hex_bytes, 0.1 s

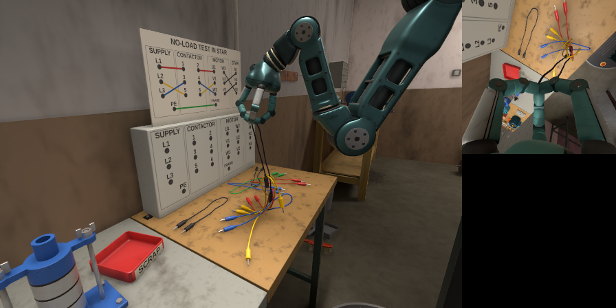R 50 81 584, -31 95 -4, 75 22 -62, 0, tips 0 -7 136, 6 3 136, -6 4 136. Base. Camera 381, -1 27 96, 100 4 0

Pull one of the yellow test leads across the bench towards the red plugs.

7FE86D83275C76F6BFFFF800800800800800800800800800800800800
